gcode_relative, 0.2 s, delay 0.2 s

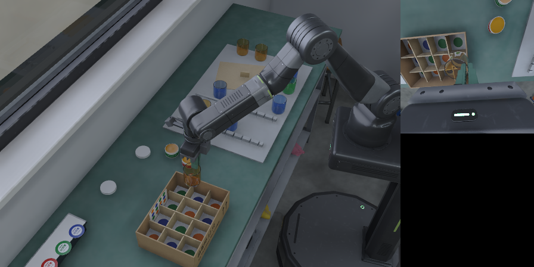R 588 334 984, 0 0 -100, -17 -99 0, 5. Base. Camera 310 1194 2066, 20 -66 -72, -96 -28 -1

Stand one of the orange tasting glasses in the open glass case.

G91 G1 X-18.3 Y42.7 Z0.2 A0.0 B0.0 C0.0 S0.0
